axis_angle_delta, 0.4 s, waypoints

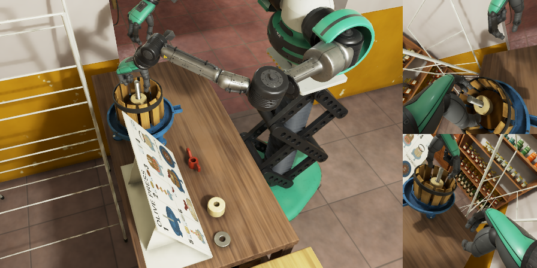R 540 -239 233, 0 1 -100, 94 34 0, 26, tips 15 26 124, 24 67 125, 6 67 125, -10 40 66, -21 39 60. L 622 -2 225, -3 -1 -100, -64 77 1, 61, tips 15 -9 124, 24 -85 125, 6 -85 125, -10 -41 62, -21 -39 57. Base. Camera 758 940 1018, -25 -63 -74, -94 34 2

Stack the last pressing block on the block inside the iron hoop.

right position: 0.0 0.0 0.0; gripper: 2.6; thumb: 0.0 0.0 0.0; index: 0.0 0.0 0.0; middle: 0.0 0.0 -0.1; ring: 0.0 0.0 -0.1; little: 0.0 0.0 0.0
left position: -0.6 1.9 5.7; rotation: 0.07 -0.09 -0.99 4.5; gripper: 6.8; thumb: 0.0 0.4 0.0; index: 0.0 -0.3 0.0; middle: 0.0 -0.4 0.0; ring: 0.0 0.0 0.3; little: 0.1 0.0 0.3
base: 0.0 0.0 0.0
